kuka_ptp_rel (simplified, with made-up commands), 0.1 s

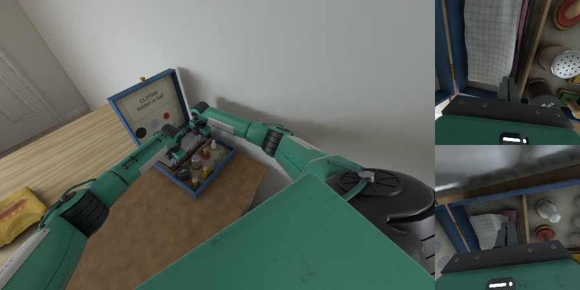R joints 50 30 -53 65 -128 79 -87, 725 -295 833, 14 4 -99, -92 -37 -14, 2. L joints 61 -8 -79 51 50 -81 -9, 652 -122 833, 13 5 -99, -92 -36 -14, 2. Torso joints 730. Base. Head -31 49. Camera 124 -43 1518, 56 -34 -75, -52 -85 0

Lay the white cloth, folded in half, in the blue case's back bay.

R: PTP_REL {A1 0.00, A2 -0.07, A3 -0.12, A4 -0.26, A5 0.14, A6 0.27, A7 -0.12}
R: GRIP(3.6)
L: PTP_REL {A1 -0.10, A2 0.06, A3 -0.04, A4 0.13, A5 -0.05, A6 0.02, A7 0.09}
L: GRIP(0.0)
